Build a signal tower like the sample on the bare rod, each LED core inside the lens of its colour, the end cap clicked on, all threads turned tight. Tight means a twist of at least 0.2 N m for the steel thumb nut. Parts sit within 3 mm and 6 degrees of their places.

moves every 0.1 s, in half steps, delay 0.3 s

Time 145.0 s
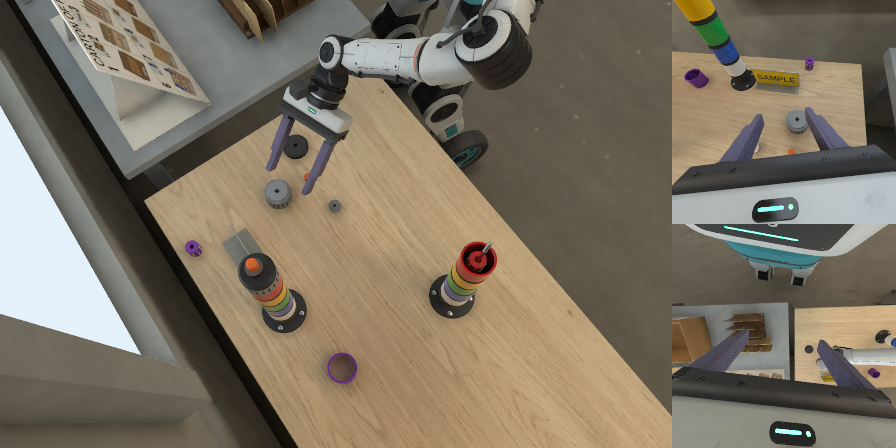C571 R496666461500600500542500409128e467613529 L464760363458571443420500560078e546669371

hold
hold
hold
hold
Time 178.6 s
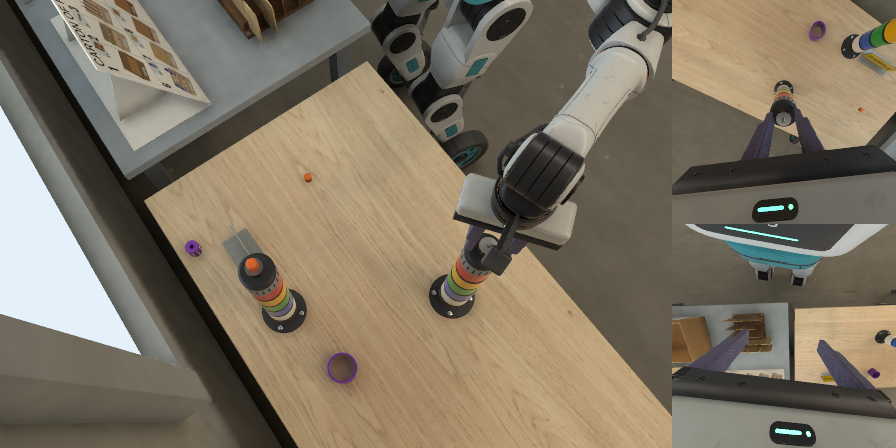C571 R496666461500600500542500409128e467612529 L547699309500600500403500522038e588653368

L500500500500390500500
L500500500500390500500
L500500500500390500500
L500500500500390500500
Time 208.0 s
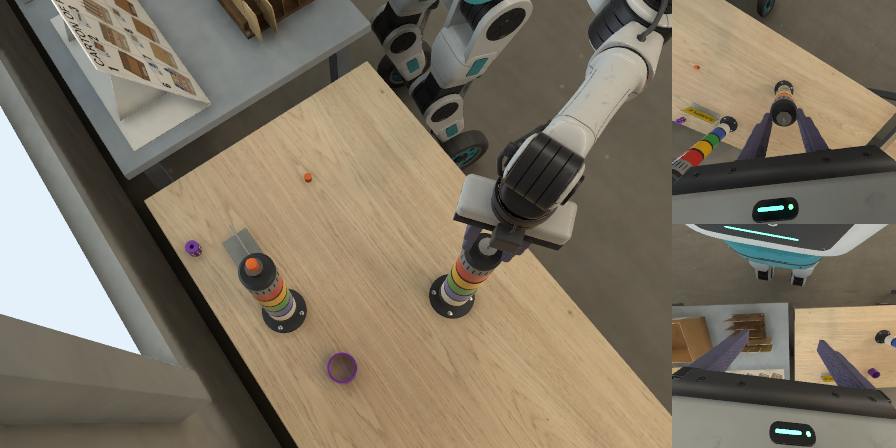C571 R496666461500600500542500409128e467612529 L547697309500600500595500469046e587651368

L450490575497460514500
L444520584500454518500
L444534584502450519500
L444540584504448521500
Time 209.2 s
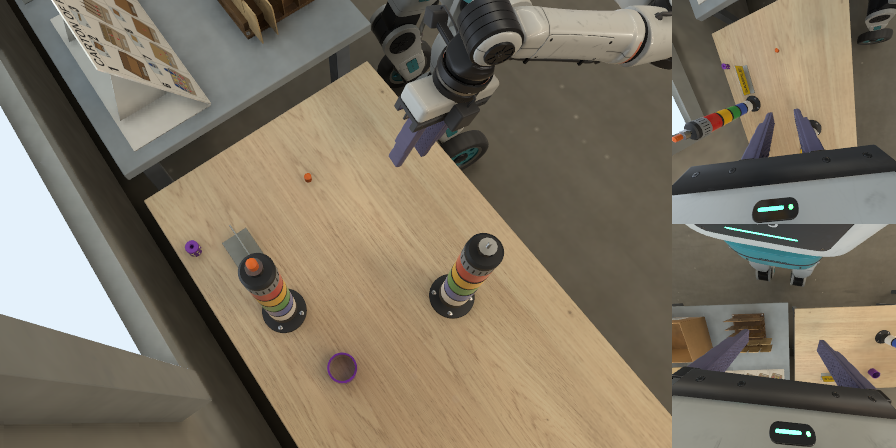C571 R496666461500600500542500409128e467612529 L519702349471595489579530553038e607663374

L448576555517454528500
L451582551517456526500
L449582547519458526500
L450584543519460524500
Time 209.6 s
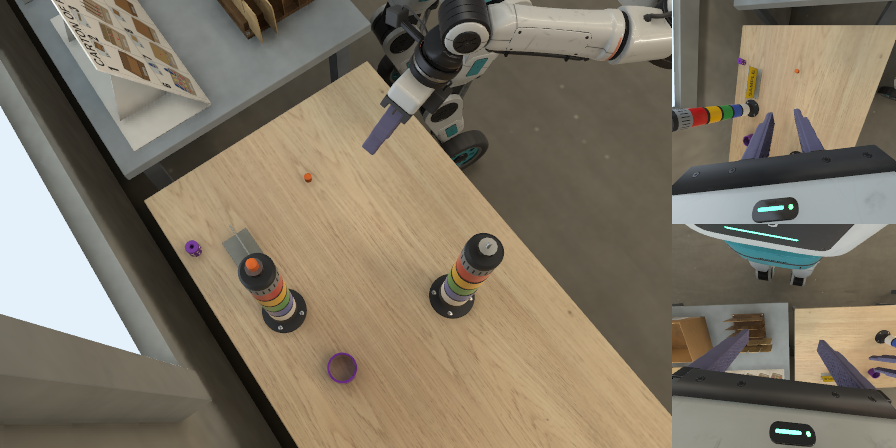C571 R496666461500600500542500409128e467612529 L506719364457589484543536583038e609665376

L451586539519462524500
L450588535519466524500
Re500500500 L451586529520470522500e423510476
L464562517515480517500
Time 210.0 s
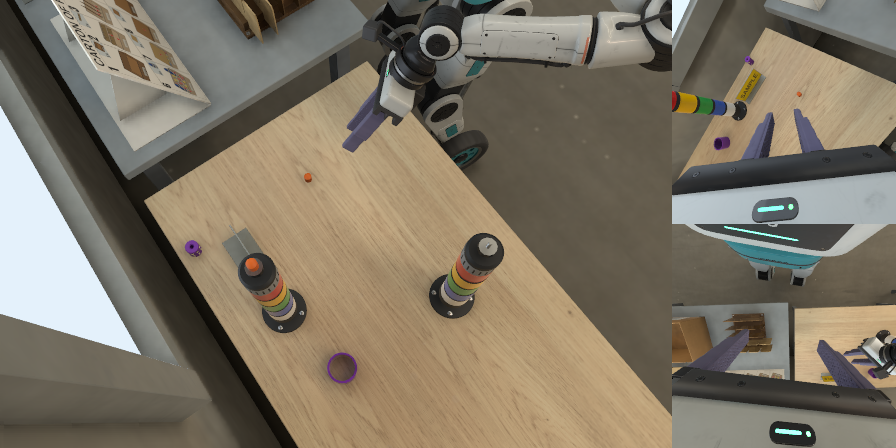C571 R496666461500600500542500409128e467612529 L495737374447582480508528596038e600662371

L480538508508488510500
L484522499505492507500
L486522499505494505500
L486520497505494505500
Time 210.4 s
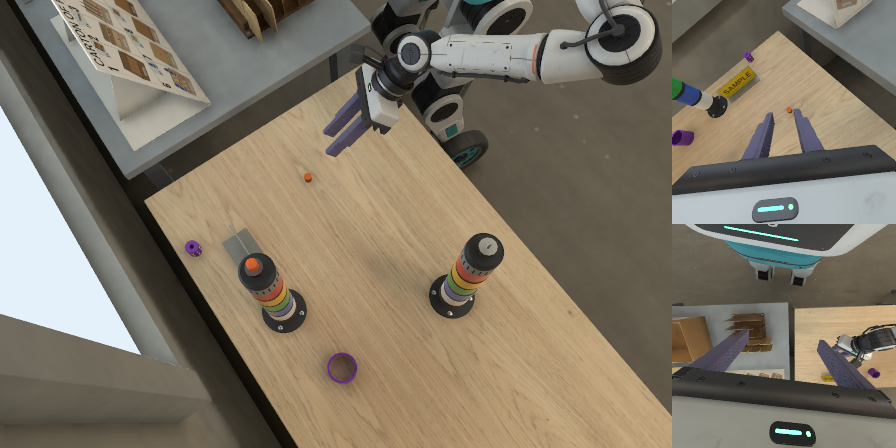C571 R496666461500600500542500409128e467612529 L486752378440577479486516598038e587664368

L486520499503494505500
L484520501503494505500e488522500
L484520501505494505500e503542505
L484520497505494505500e512552509
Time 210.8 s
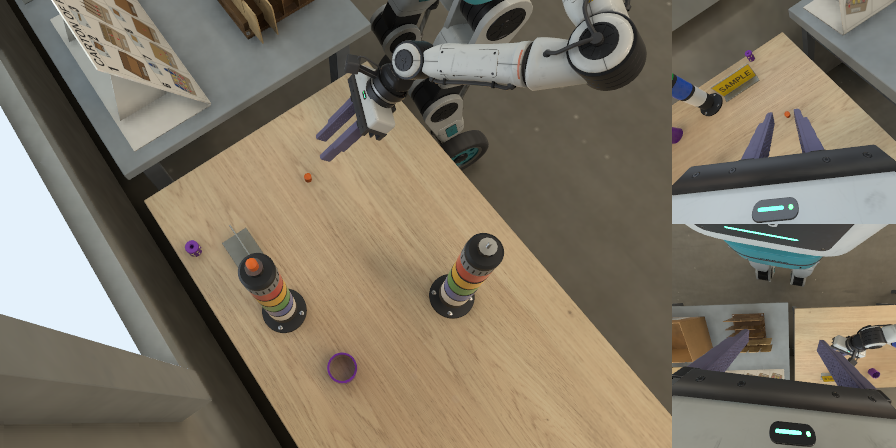C571 R496666461500600500542500409128e467612529 L483756378438575478481512597038e584666367

L486522491505494505500e516554511
L486522489505494505500e515556515
L486522491505494505500e515556517
L486522491505492505500e512554519
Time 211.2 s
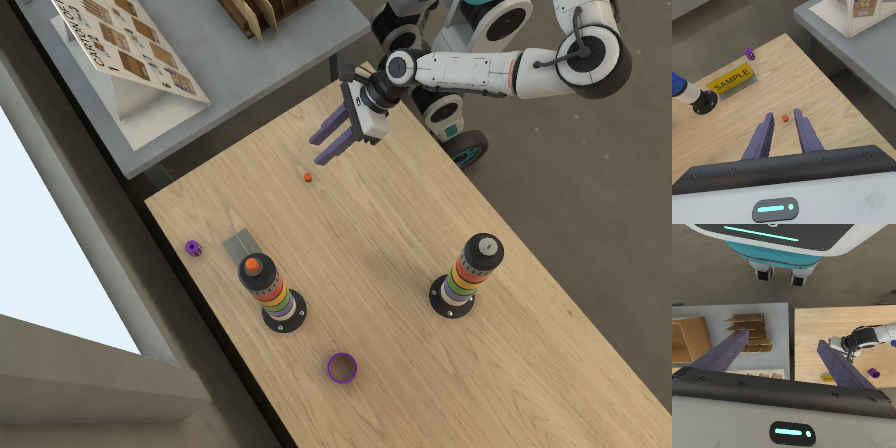C571 R496666461500600500542500409128e467612529 L479760378436574478476508597038e583674368

L486524489503492507500e512556523
L488526489503492507500e513560527
L489526494505494505500e514560531
L495516497504496503500e510540522
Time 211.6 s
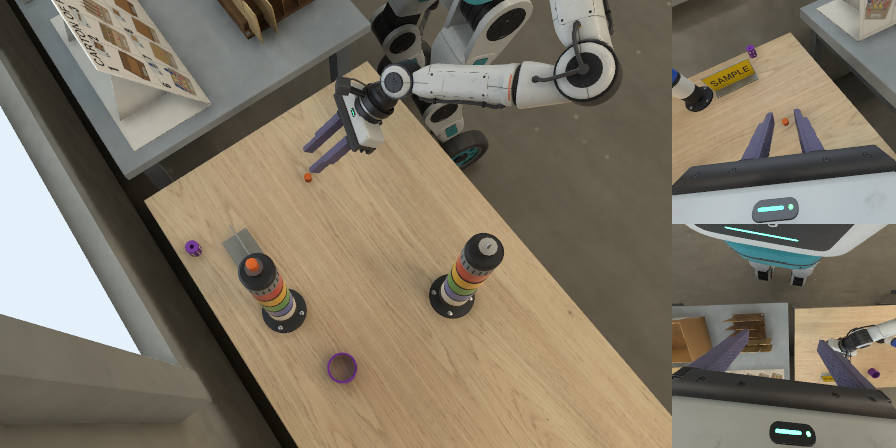C571 R496666461500600500542500409128e467612529 L476766376435572477470503595038e587689373

L498504498
hold
hold
hold
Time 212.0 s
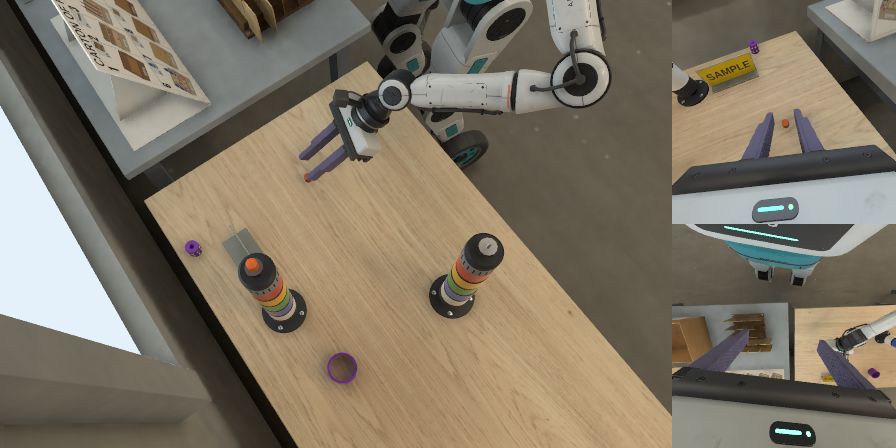C571 R496666461500600500542500409128e467612529 L474770375434571477467500594038e589697377

L495512497
L489526496e491528514
L487536495e493544525
L489540496e495550532
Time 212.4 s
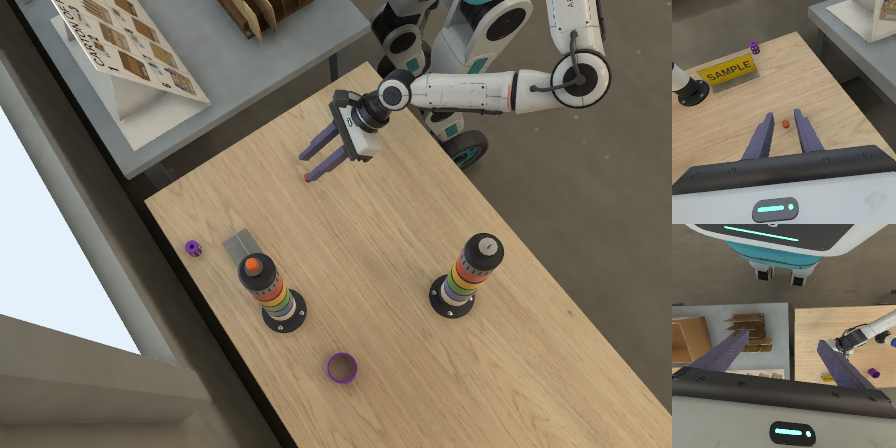C571 R496666461500600500542500409128e467612529 L474770374433571476467500594038e589697377

L493536496e498540528
L498524500500500500469e501528523
L500512500
L500506500
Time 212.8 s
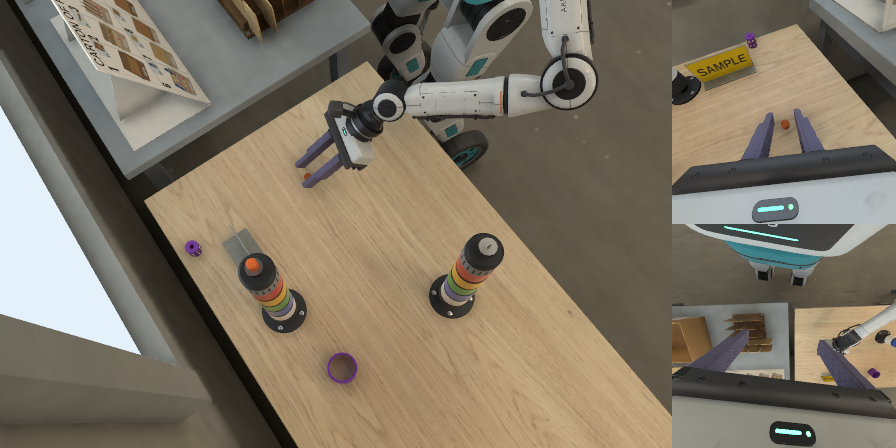C571 R496666461500600500542500409128e467612529 L471778373434571477467500594038e587705382

hold
hold
hold
L500500500
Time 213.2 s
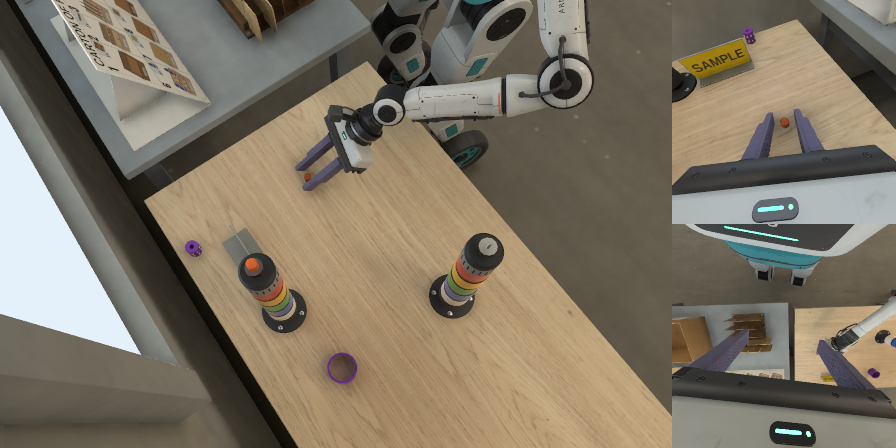C571 R496666461500600500542500409128e467612529 L471781373433571477467500594028e587709385

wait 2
L500478500
L502452498
L515426487500496500500
L528410473500492500500
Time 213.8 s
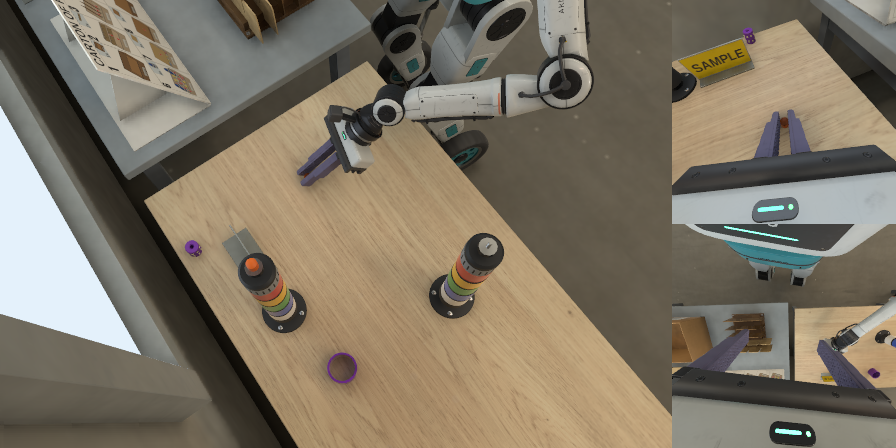C571 R496666461500600500542500409128e467612529 L471780373434571477467500594015e587709385

L543410462500490500500
L552414454500488500500
L556418448500488500500e539390467
L558422447500488500500e531366470
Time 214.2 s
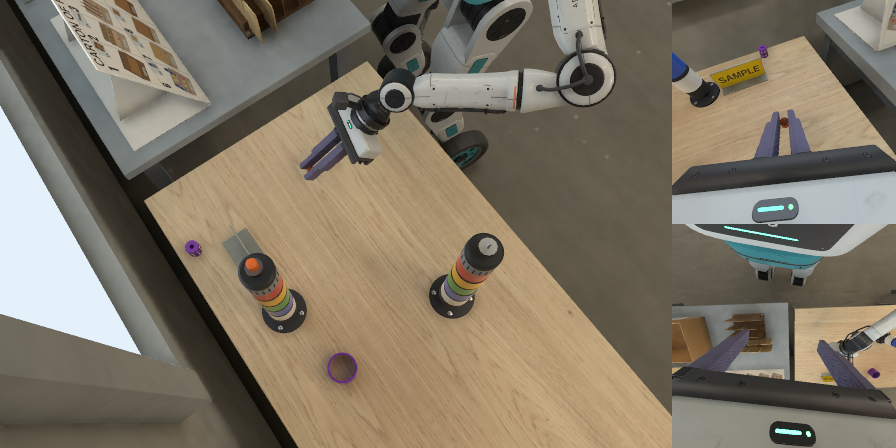C571 R496666461500600500542500409128e467612529 L475763369434571474463500593015e591701380

L560424447500488500500
L558422449500488500500e500316490
L558422449500488500500e498326512
L561420443500486500500e506350532
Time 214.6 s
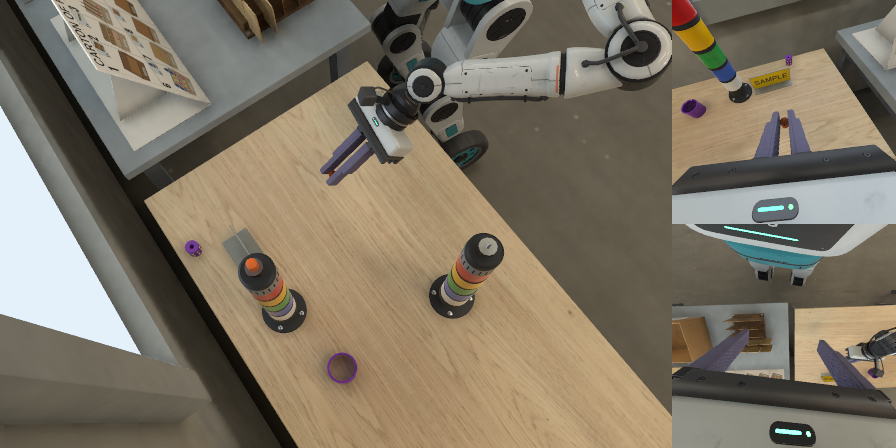C571 R496666461500600500542500409128e467612529 L490744356437570467453500588015e601666372

L563422444500484498500e513378544
L560420445500484498500e520400551
L558420447500486500500e513406556
L558420447498486500500e497400563
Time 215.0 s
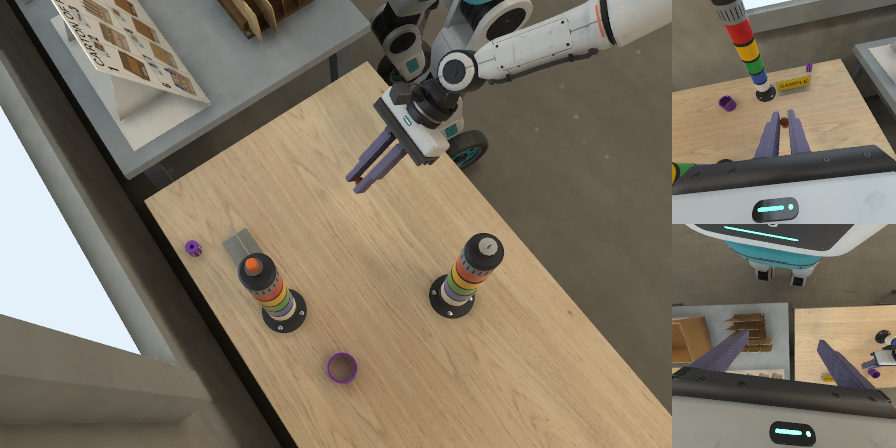C571 R496666461500600500542500409128e467612529 L501729346440570462446500584015e601639375

L560422447498486498500e480400567
L560424447500488498500e465404570
L561424443500488500500e449414569
L561428443500488500500e451434559
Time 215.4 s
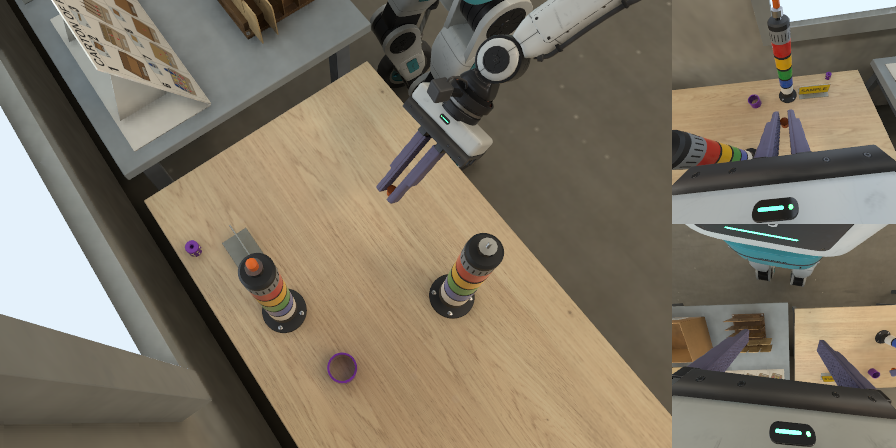C571 R496666461500600500542500409128e467612529 L514711335445571455437500578015e604617387

L550444455500490500500e482466537
L542464464500492500500e509490518
L540472465500494500500e521502508
L540474463500494500500e517502506
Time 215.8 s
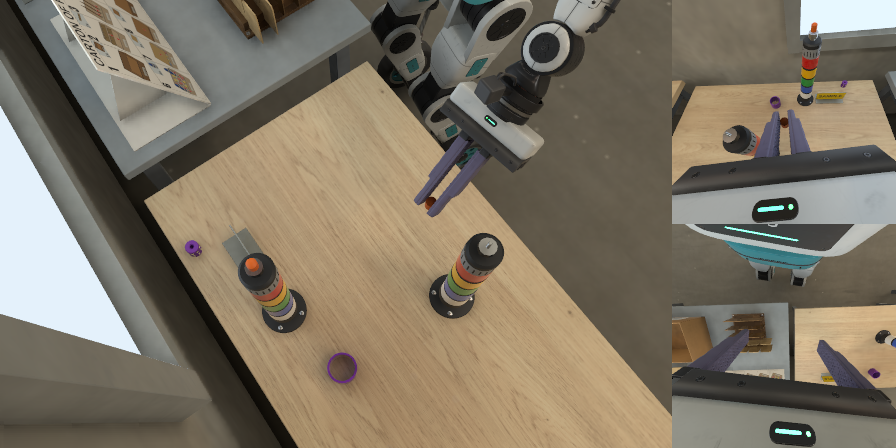C571 R496666461500600500542500409128e467612529 L527695323449571451431500572015e594599402

L550474455500492500500
L557476451500492500500
L547488459498494500500
L530500474498496500500e493502494
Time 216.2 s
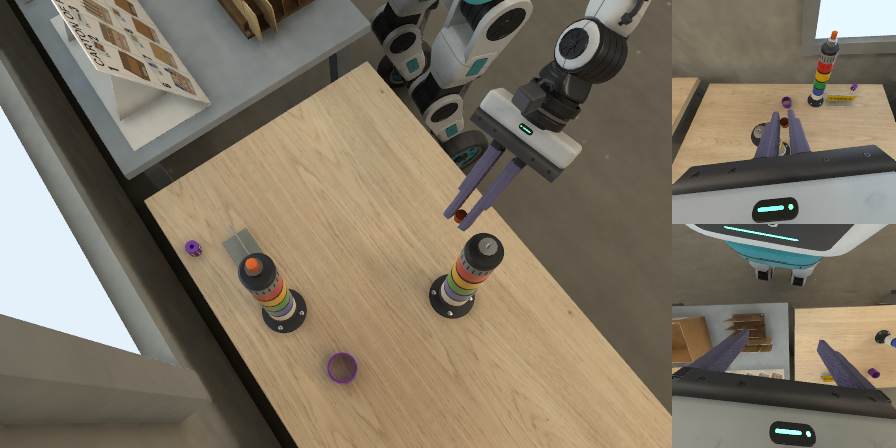C571 R496666461500600500542500409128e467612529 L536688315451571449427500569015e597598405

L515502487e489500496
Le494498499
L500500500
hold
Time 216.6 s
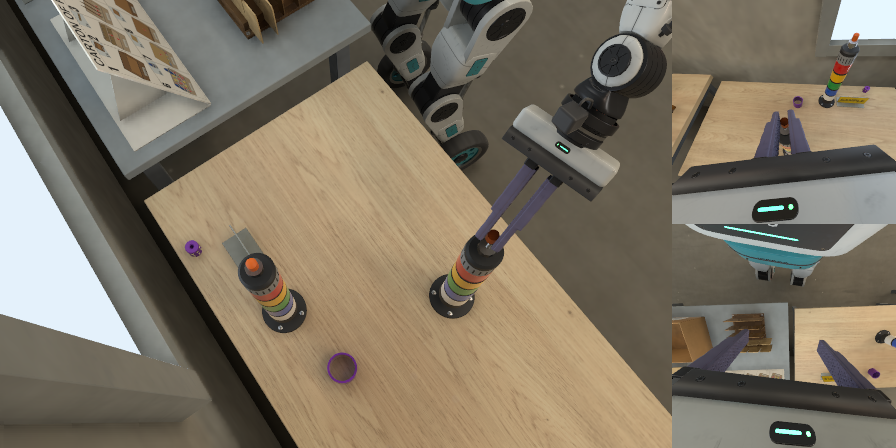C571 R496666461500600500542500409128e467612529 L545686307453570447425500566015e597599404

L498504500
L498514502
L500522502
L500524500
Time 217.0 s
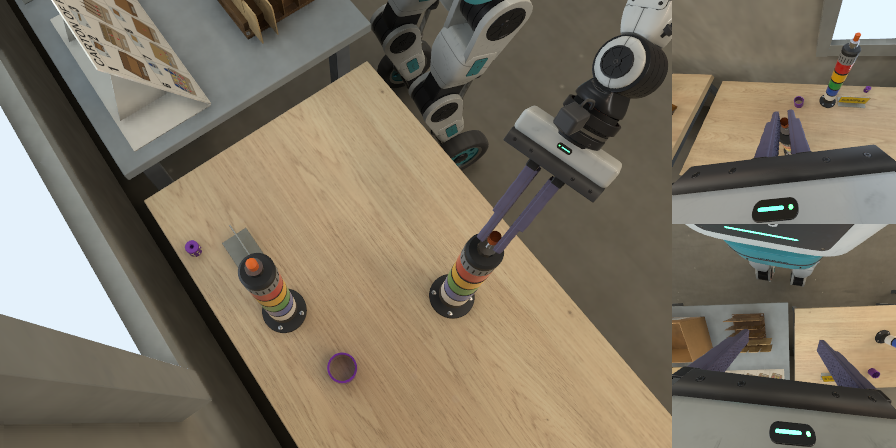C571 R496666461500600500542500409128e467612529 L545687307453570446425500566015e597599404

L500522500
L500524500502498498500
L500524500e486502489
L500524502503500496500
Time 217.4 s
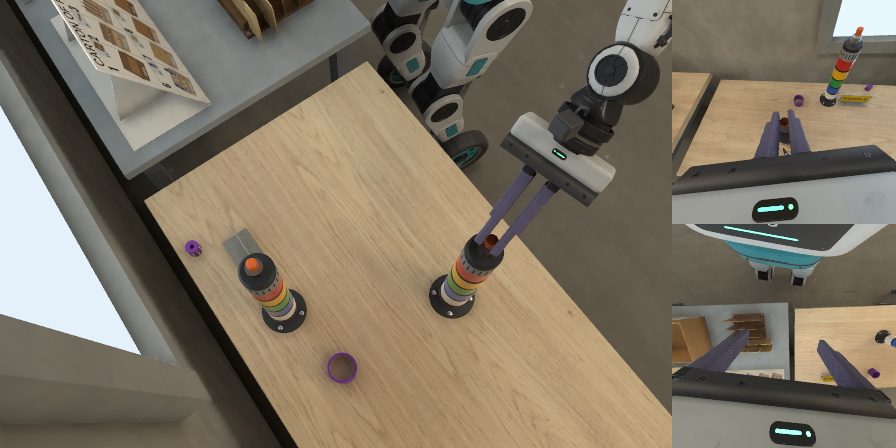C571 R496666461500600500542500409128e467612529 L545691307453570446425500566015e598601402

L500534502505500495500
L500542502509502496500
L500548502
L498544502
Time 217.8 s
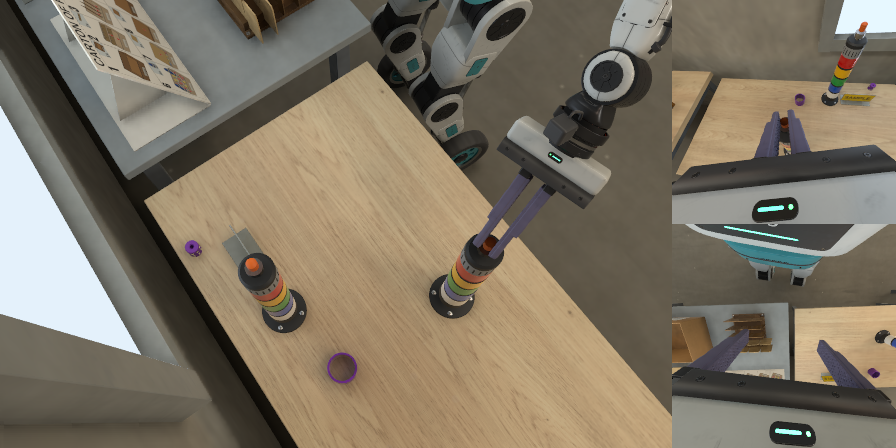C571 R496666462500600500542500409128e467612529 L545693307455571445424501565015e596601400

hold
hold
L500534502
L500526502505500497500
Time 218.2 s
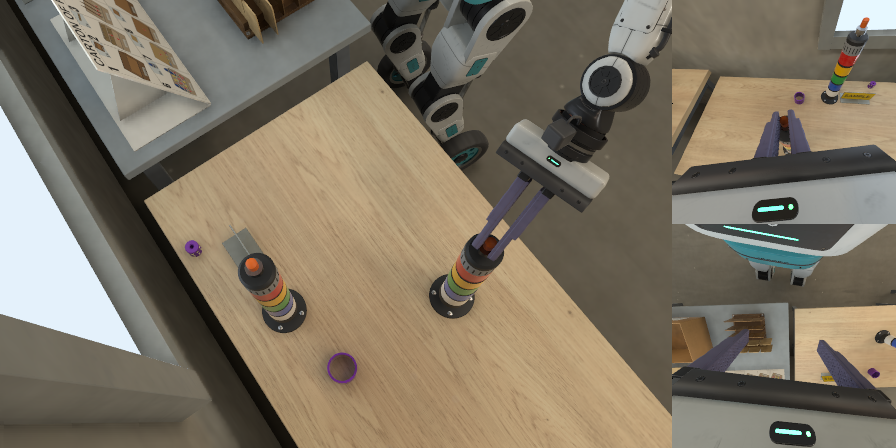C571 R496666462500600500542500409128e467612529 L545695307455571447424501565015e596602399

L500516502502500498500e490498500
L500506502502500500500e493496503
L500496502500500502500e497494505
Le499496504
hold
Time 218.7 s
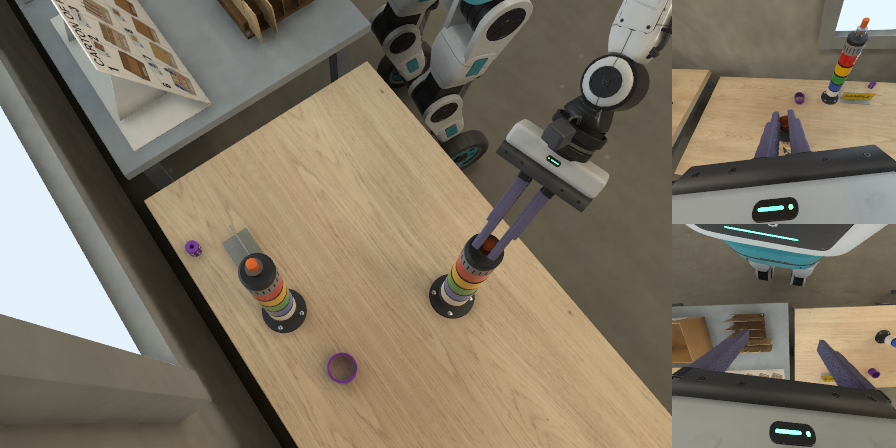C571 R496666461500600500542500409128e467612529 L545695307455571446424500565015e596601400

hold
L500498502500500500525
L500500502
hold
hold
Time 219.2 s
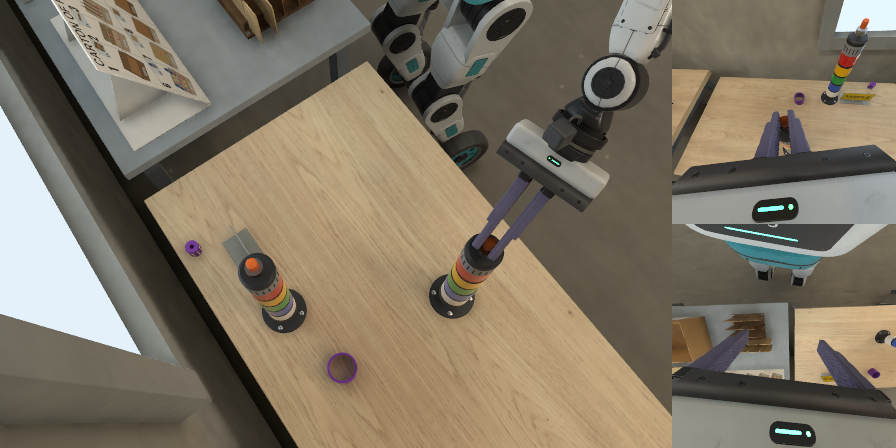C571 R496666461500600500542500409128e467612529 L545695307454571446424500565015e595601400

hold
hold
L500500500
hold
hold
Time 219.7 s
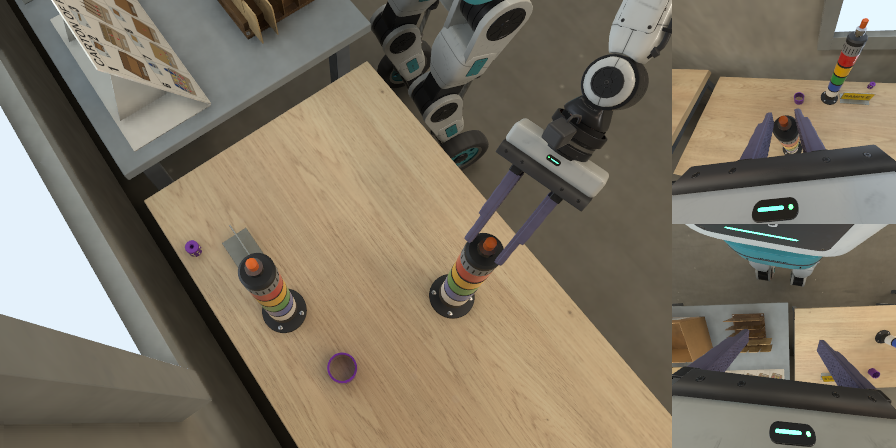C571 R496666461500600500542500409128e467612529 L545695307454571446424500565040e595601400

L510496512
L519492524
L526488530
L528490530e537496530
L525492528e551506529
L516494520e541510521
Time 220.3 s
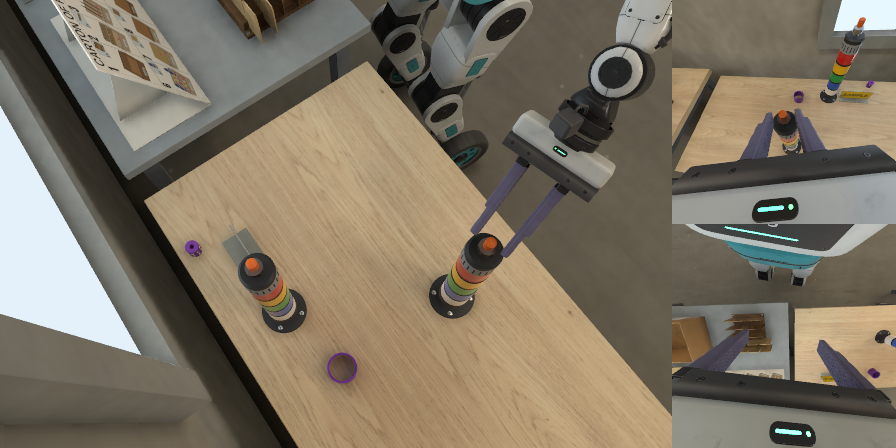C571 R496666461500600500542500409128e467612529 L549693312454571446424500565040e598599404

L508498510e522506511
L504500503e507502504
Le502500500
hold
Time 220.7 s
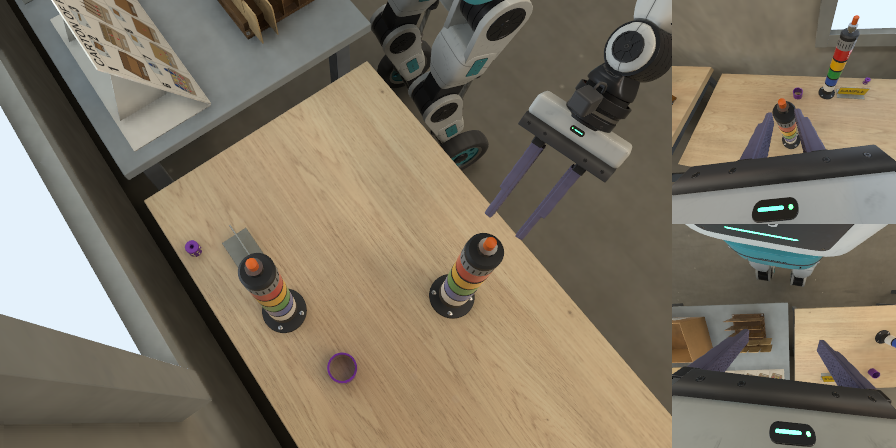C571 R496666461500600500542500409128e467612529 L552692316454571446424500565040e606600409

hold
L522500494
L546500487e514506503
L572500480e514508501
L589502474e509508498
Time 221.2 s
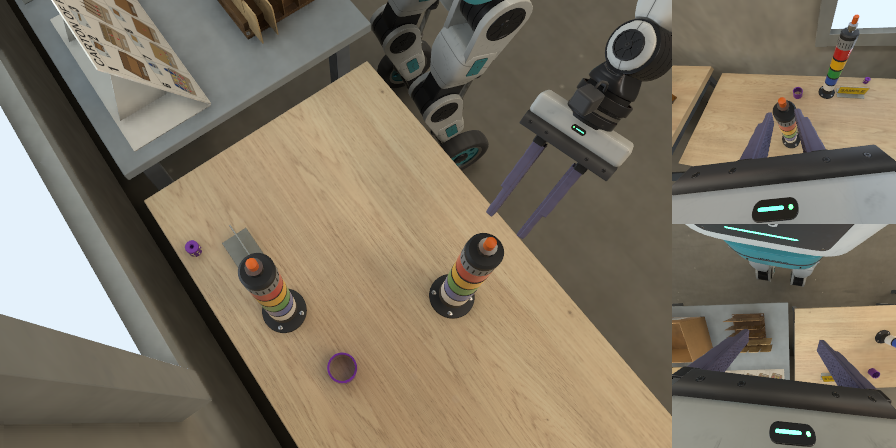C571 R496666461500600500542500409128e467612529 L554692316454571446424500565040e608601409

L592500472e502506492
L583500476e493504486
L561500482500500500500e489502485
L539500488e488502487
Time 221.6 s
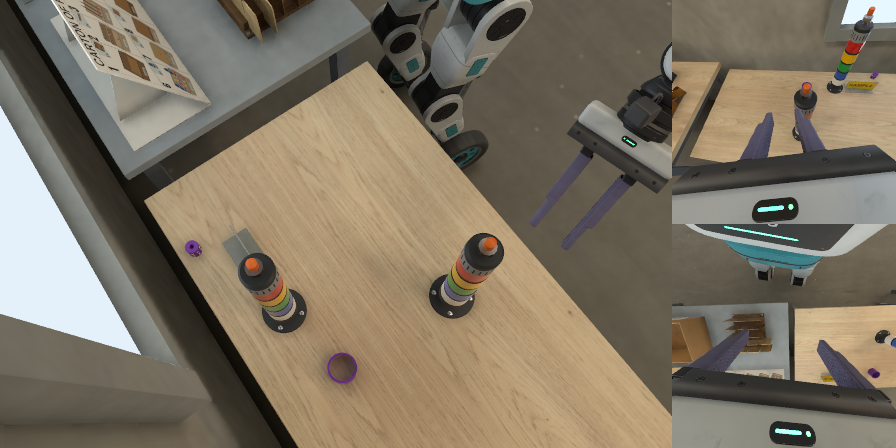C571 R496666461500600500542500409128e467612529 L570692311454571446424500565040e610602409

L520500494e491500492
Le496498497
L500500502500500500500
hold
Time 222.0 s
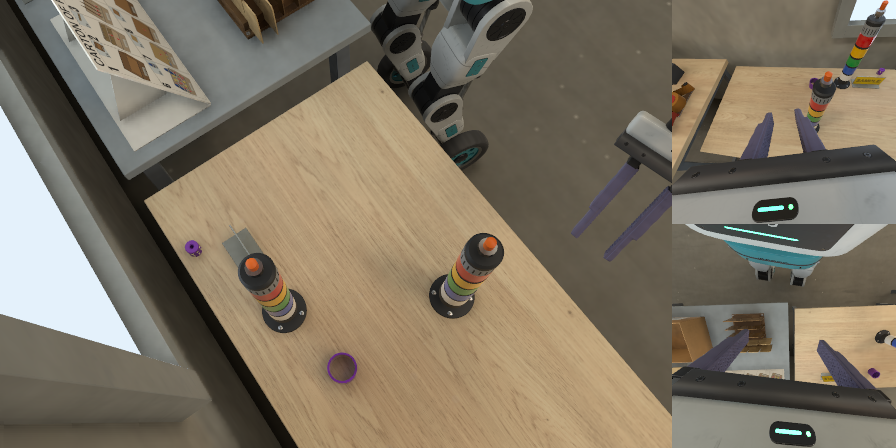C571 R496666461500600500542500409128e467612529 L581692307454571446424500565040e608603406

L500502500
hold
hold
hold
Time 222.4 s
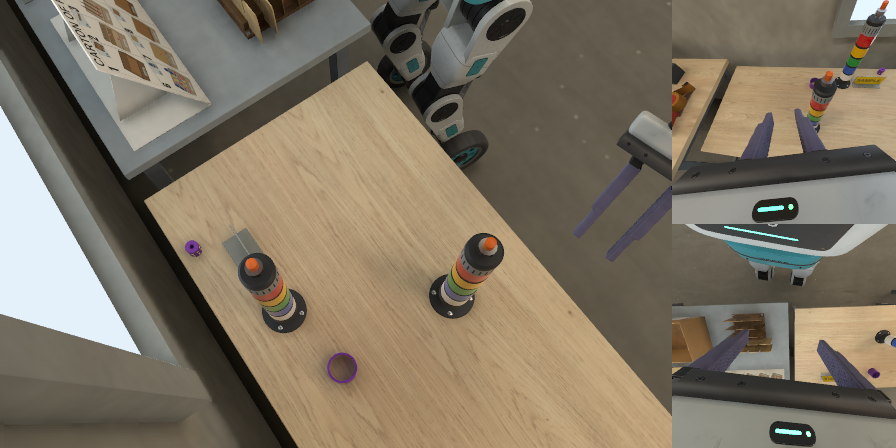C571 R496666461500600500542500409128e467612529 L581692308454571447424500565040e608603406

hold
hold
hold
hold
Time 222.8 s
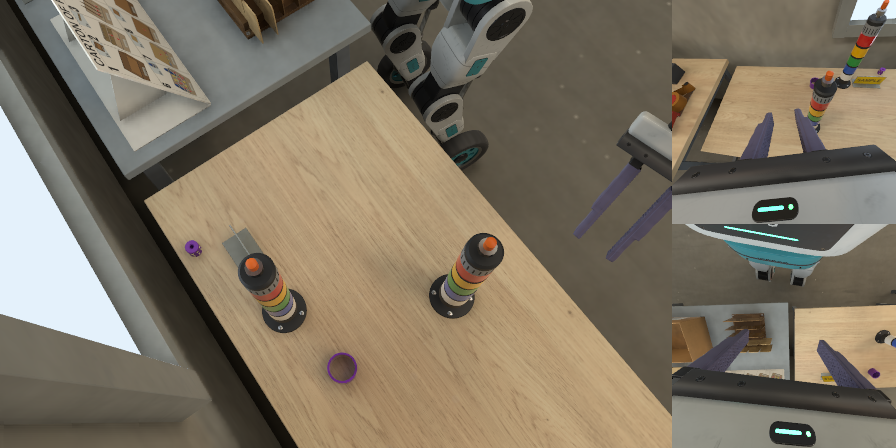C571 R496666461500600500542500409128e467612529 L581692308454571446424500565040e608603406

hold
hold
hold
hold
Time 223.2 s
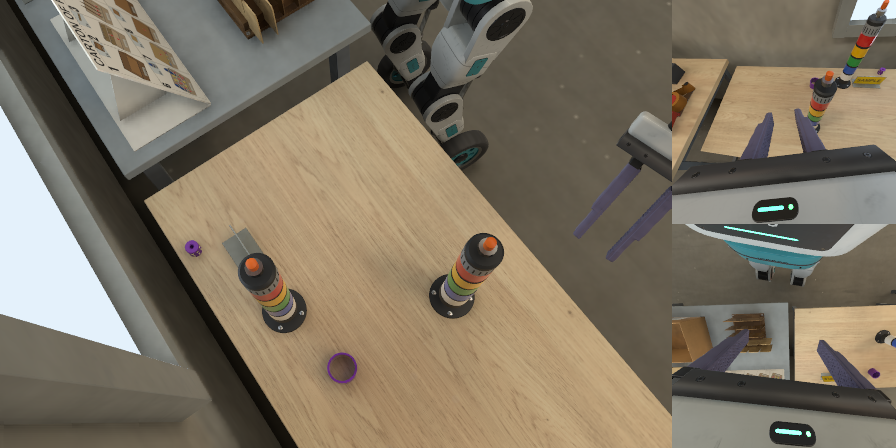C571 R496666461500600500542500409128e467612529 L581692308454571446424500565040e608603406

done
